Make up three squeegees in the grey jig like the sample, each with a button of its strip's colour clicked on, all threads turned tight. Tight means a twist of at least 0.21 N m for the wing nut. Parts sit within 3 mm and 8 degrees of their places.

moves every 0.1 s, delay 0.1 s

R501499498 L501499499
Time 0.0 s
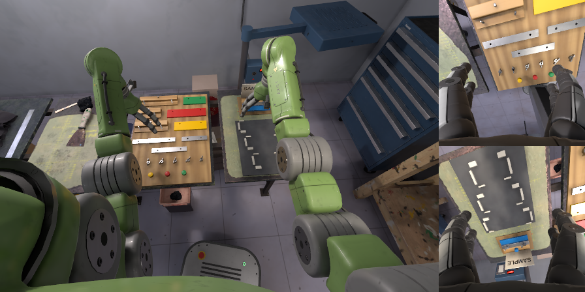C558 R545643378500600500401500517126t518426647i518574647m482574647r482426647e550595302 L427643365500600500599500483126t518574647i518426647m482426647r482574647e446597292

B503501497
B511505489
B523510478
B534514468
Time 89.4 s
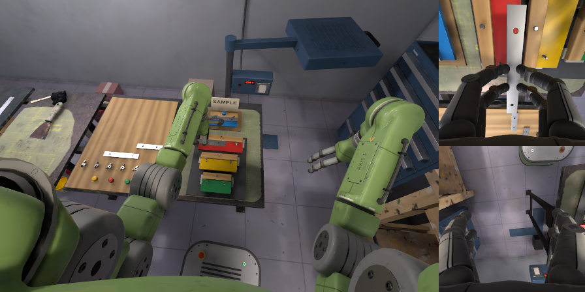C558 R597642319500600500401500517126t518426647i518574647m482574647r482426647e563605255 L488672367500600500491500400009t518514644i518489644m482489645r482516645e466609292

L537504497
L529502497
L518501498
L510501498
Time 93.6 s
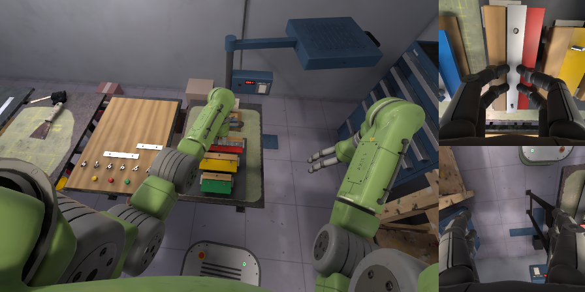C558 R597642319500600500401500517126t518426647i518574647m482574647r482426647e563605255 L505682373500600500491500400010t518515644i518489644m482488644r482516645e476609302

L498495499t500508502i500488502m500488502r500510502
L496486498m500496500
L492478498
L477476496t500499500
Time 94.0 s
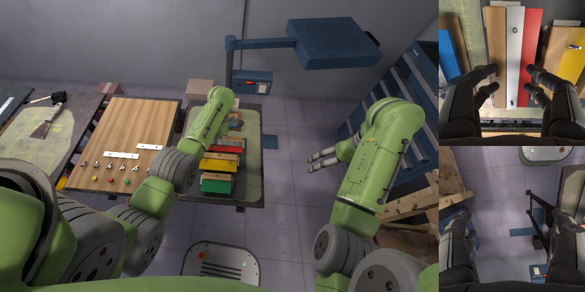C558 R597642319500600500401500517126t518426647i518574647m482574647r482426647e563605255 L504679373500600500491500400044t518530647i518470647m482470647r482530647e475608301

L460480494i500501500e482501489
L448486492e477506487
L442491492
L441495492
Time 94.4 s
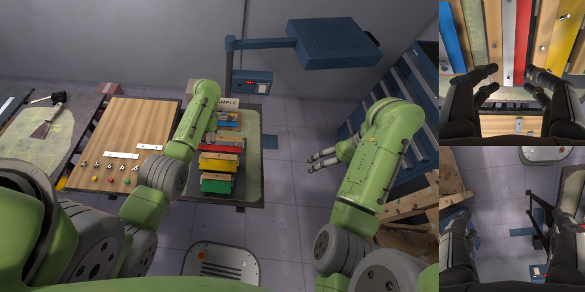C558 R597642319500600500401500517126t518426647i518574647m482574647r482426647e563605255 L490671371500600500491500400043t518529647i518470647m482470646r482530647e468608296

L442496492
L443497491
L442497491
L442498492
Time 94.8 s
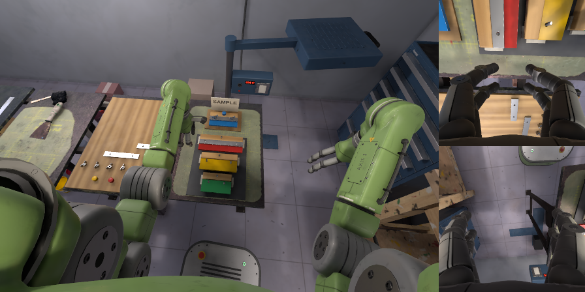C558 R597642319500600500401500517126t518426647i518574647m482574647r482426647e563605255 L467669368501600500491500400043t518529647i518471647m482470646r482530647e460610291

L442499492
L443500492
L442501491
L442503491e482505501
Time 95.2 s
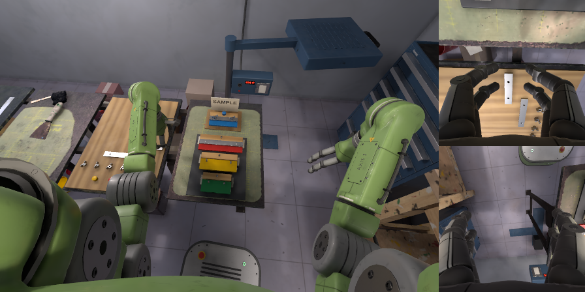C558 R597642319500600500401500517126t518426647i518574647m482574647r482426647e563605255 L443669365501600500491500400043t518529647i518471647m482470646r482530647e452611288

L443506492e481506503
Re500500501 L444509492e481506505
L445510492e480503505
Re500499501 L447511492e480504506
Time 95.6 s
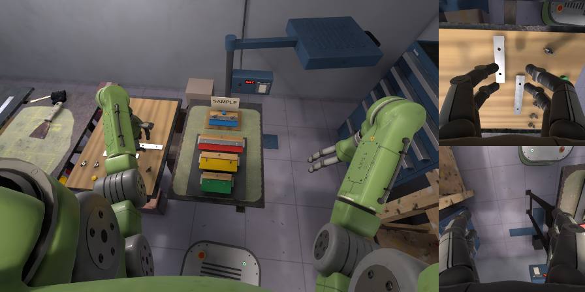C558 R597642319500600500401500517126t518426647i518574647m482574647r482426647e563605255 L419671362501600500491500400043t518529647i518471647m482470646r482530647e444612289

L452511492
L462508494
L473506495
L483504497
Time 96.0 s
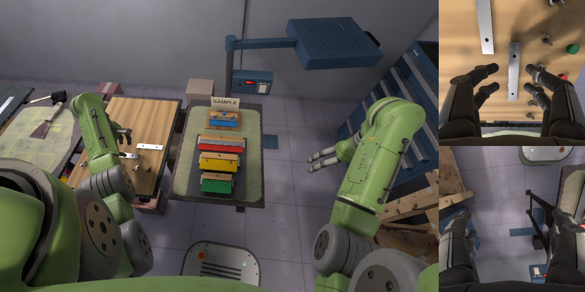C558 R597642319500600500401500517126t518426647i518574647m482574647r482426647e563605255 L399676359501600500491500400043t518529647i518471647m482470646r482530647e436613291

L490502498
hold
L499499499
hold
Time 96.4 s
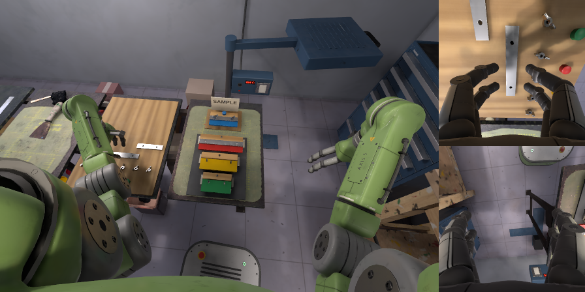C558 R597642319500600500401500517126t518426647i518574647m482574647r482426647e563605255 L394677358500600500491500400043t518529647i518471647m482470646r482530647e433613292

hold
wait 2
L502499499
hold
hold
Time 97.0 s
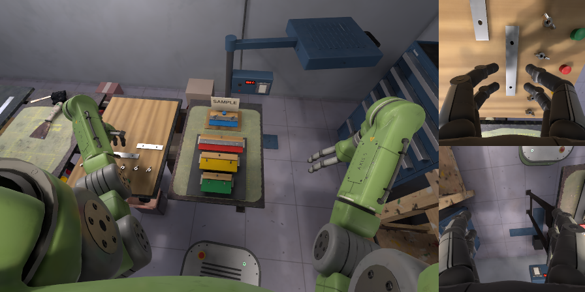C558 R597642319500600500401500517126t518426647i518574647m482574647r482426647e563605255 L394677358500600500491500400043t518529647i518471647m482470646r482530647e434613292

hold
L501507500t500494500i500506500m500505500r500494500
L501515500
L501518499t500494500i500506500m500505500r500494500
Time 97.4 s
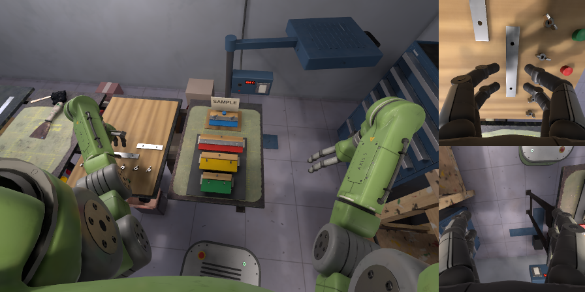C558 R597642319500600500401500517126t518426647i518574647m482574647r482426647e563605255 L394679359500600500491500400037t518526647i518474647m482472646r482527647e434614292

L500517499t500494499i500506499m500505500r500494499
L500514499t500494500i500506500m500505501r500494500
L500510499t500494500i500505500m500505500r500494500
L501505499t500495500i500505500m500505500r500495500
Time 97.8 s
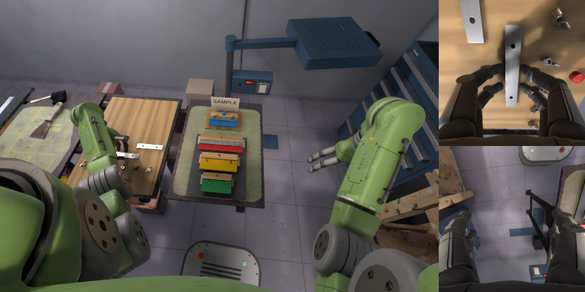C558 R597642319500600500401500517126t518426647i518574647m482574647r482426647e563605255 L394686358500600500491500400022t518518647i518481647m482478647r482520647e433616293

L501502499t500499500i500501500m500506500r500494500
Lm500502500r500499500
Lt500488495i500516494m500515494r500485494
Lt500478490i500530485m500529485r500471485
Lt500471484i500540476m500538477r500461476
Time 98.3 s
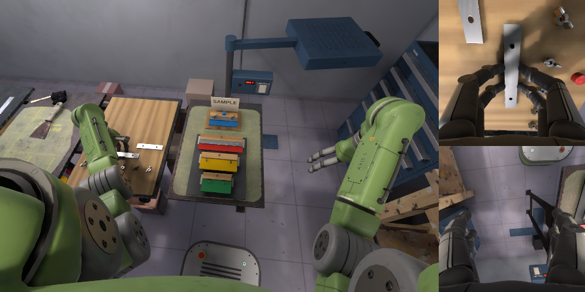C558 R597642319500600500401500517126t518426647i518574647m482574647r482426647e563605255 L394687359500600500491500400019t518517647i518482647m482482647r482517647e433616293

Lt500479489i500531482m500531483r500468481
Lt500479488i500533481m500532481r500467480
Lt500478488i500533480m500533481r500466479
Lt500478487i500534479m500533480r500465478
L501503498
L501502498
L501501498
L501498498
L501489498
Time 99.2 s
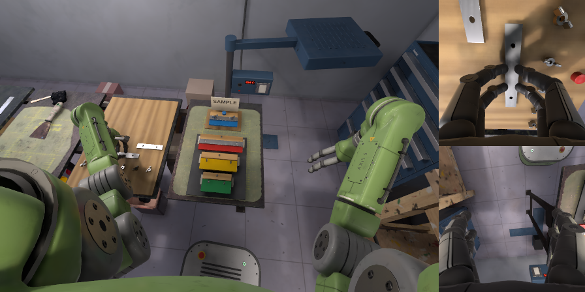C558 R597642319500600500401500517126t518426647i518574647m482574647r482426647e563605255 L394686359500600500491500400009t518511645i518486645m482486645r482514645e433616293

L502477498
L509466498
L519462496
L534471494
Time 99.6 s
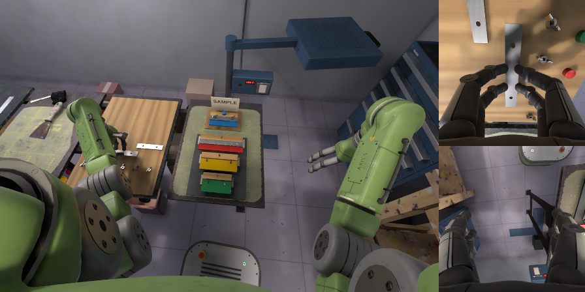C558 R597642319500600500401500517126t518426647i518574647m482574647r482426647e564605255 L395678358500600500491500400009t518511645i518486645m482486645r482514645e435614291

L547484492
L554492491
L555494492
L555496491
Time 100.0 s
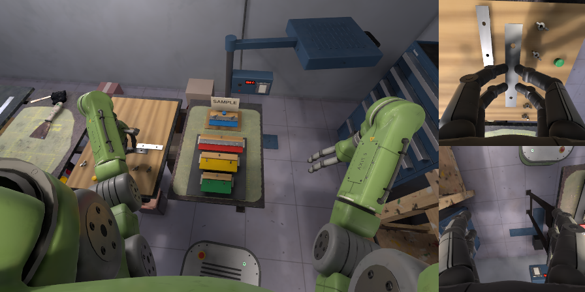C558 R597642319500600500401500517126t518426647i518574647m482574647r482426647e563605255 L412670356500600500491500400009t518511645i518486645m482486645r482514645e443613285

L555497491e519502483
L555497491500501499500e517502485
L555498491e515501486
L555499491e514500487
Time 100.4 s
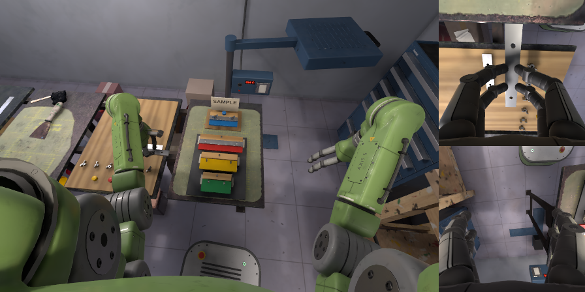C558 R597642319500600500401500517126t518426647i518574647m482574647r482426647e563605255 L434669353499600500490500400009t518511645i518486645m482486645r482514645e451613277

L555500491
L555500491
L555501491
L555503491
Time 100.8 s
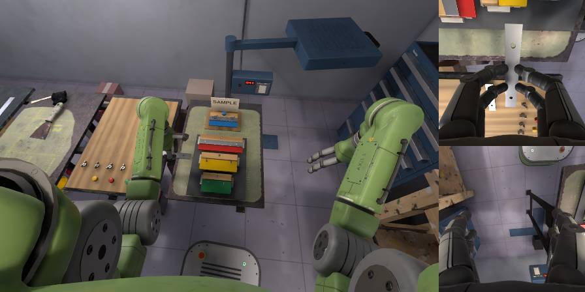C558 R597643319500600500401500517126t518426647i518574647m482574647r482426647e563605255 L457669349499600500490500401009t518511645i518486645m482486645r482514645e457614272

L554504491
L554505491
L553506491
L549506492
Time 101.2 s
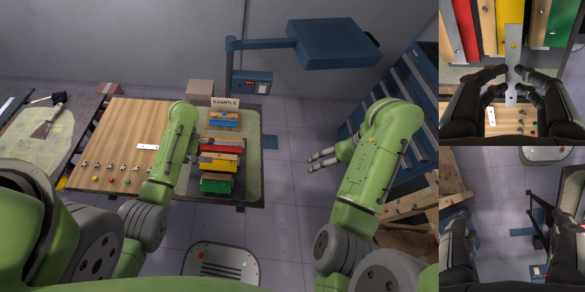C558 R597643319500600500401500517126t518426647i518574647m482574647r482426647e563605255 L479671346499600500490500401009t518511645i518486645m482486645r482514645e461613271

L543506493
L534505494
L525504495
L516501497
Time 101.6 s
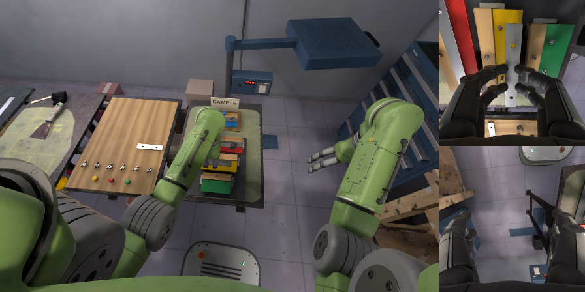C558 R597643319500600500401500517126t518426647i518574647m482574647r482426647e563605255 L497674343499600500490500401009t518511645i518486645m482486645r482514645e465613273

L509501497
hold
hold
hold
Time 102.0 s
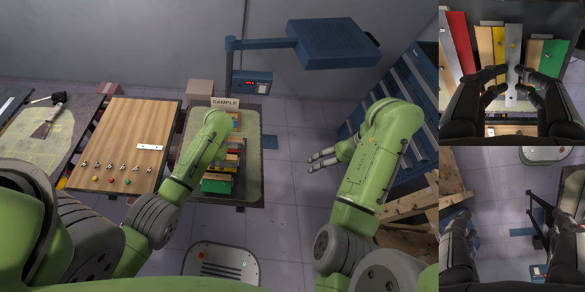C558 R597643319500600500401500517126t518426647i518574647m482574647r482426647e563605255 L502675342500600500490500401009t518511645i518486645m482486645r482514645e466613273

hold
hold
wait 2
L499500506
L499502511
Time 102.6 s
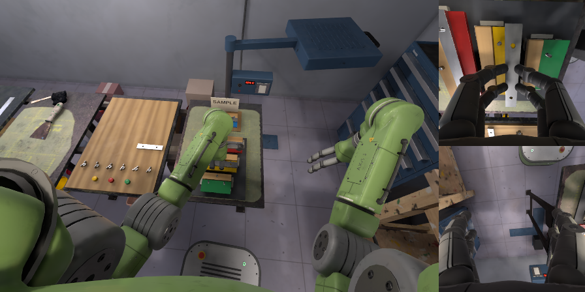C558 R597643319500600500401500517126t518426647i518574647m482574647r482426647e563605255 L502675342500600500490500401009t518511645i518486645m482486645r482514645e466613273

L499503513
L500503510
L500503507
L500503504
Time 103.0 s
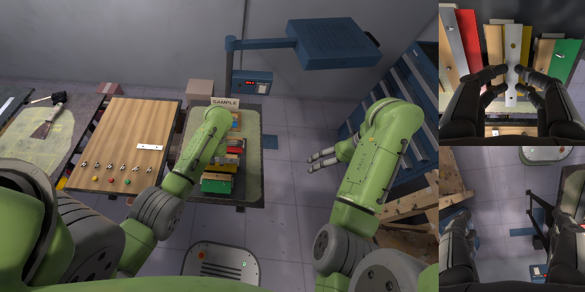C558 R597643319500600500401500517126t518426647i518574647m482574647r482426647e563605255 L502676347500600500490500401009t518511645i518486645m482486645r482514645e468613277

L499504501
L499504500
L499505499
L500505500
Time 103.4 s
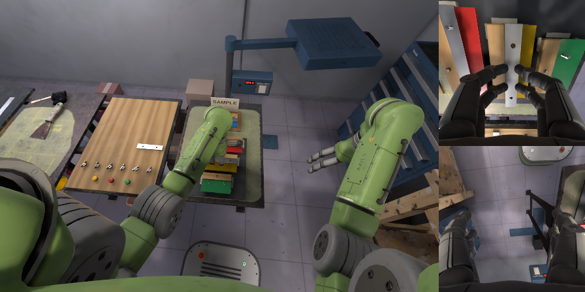C558 R597643319500600500401500517126t518426647i518574647m482574647r482426647e563605255 L502678348500600500490500401009t518511645i518486645m482486645r482514645e468613279

L500504499
hold
hold
hold
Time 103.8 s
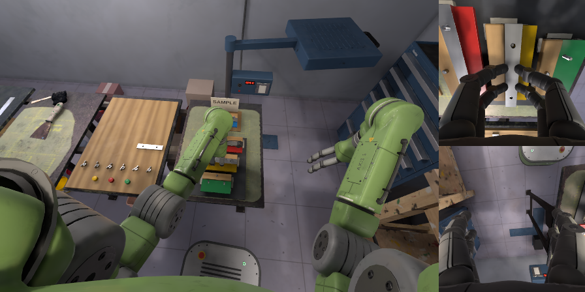C558 R597643319500600500401500517126t518426647i518574647m482574647r482426647e563605255 L502679349500600500490500401009t518511645i518486645m482486645r482514645e468614279

L499502499
L499505499500500500500
L499506499
L499506499
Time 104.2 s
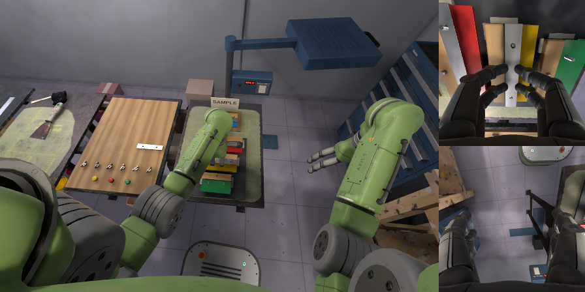C558 R597643319500600500401500517126t518426647i518574647m482574647r482426647e563605255 L502681349500600500490500400009t518511645i518486645m482486645r482514645e468614279

L499504500
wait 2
L499499499
Lt500478488i500534480r500466479
Lt500487493i500524488m500523488r500476487
L499498499t500504499i500502498m500502498r500497497
Lt500517502i500486502m500486502r500514501
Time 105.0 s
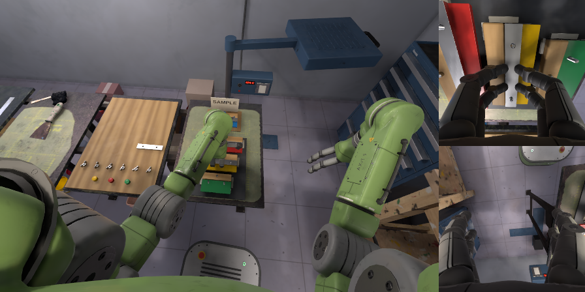C558 R597643319500600500401500517126t518426647i518574647m482574647r482426647e563605255 L502683348500600500490500400009t518511645i518486645m482486645r482514645e468615279

L499498499t500519502i500482502m500483502r500517501
L499497499m500484502
L499495499t500505500i500493500m500493500r500507500
L498487500m500498500r500502500e500499501
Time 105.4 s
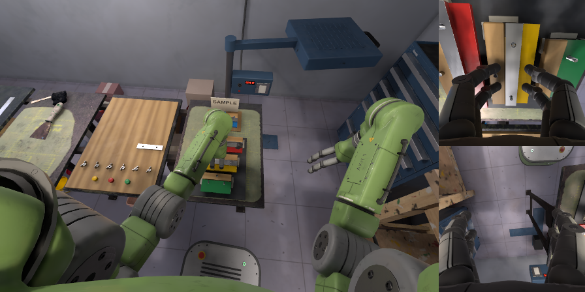C558 R597643319500600500401500517126t518426647i518574647m482574647r482426647e563605255 L502682348500600500490500401041t518529646i518472647m482472647r482528646e468615279

L494479501
L480476505
L465479508i500501500
L454486511
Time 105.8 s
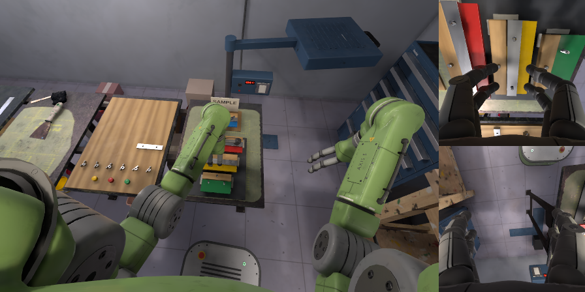C558 R597642319500600500401500517126t518426647i518574647m482574647r482426647e563605255 L498674349500600500490500401044t518530646i518470646m482470647r482530646e467613279

L448493512
L446496513
L447497514
L447497514
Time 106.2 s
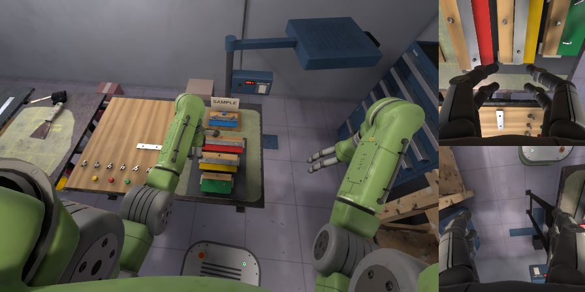C558 R597642319500600500401500517126t518426647i518574647m482574647r482426647e563605255 L478670355501600500490500401043t518530646i518471646m482470647r482530646e462612279

L447499513
L446501513
L446502513
L447505513e484504517
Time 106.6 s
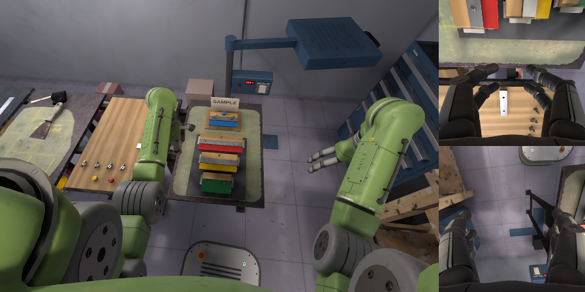C558 R597642319500600500401500517126t518426647i518574647m482574647r482426647e563605255 L456670361501600499490500401043t518530646i518471646m482470647r482530646e456612284

Re501500501 L449509513e484506517
L453511512
L459511511501499501500
L468510508
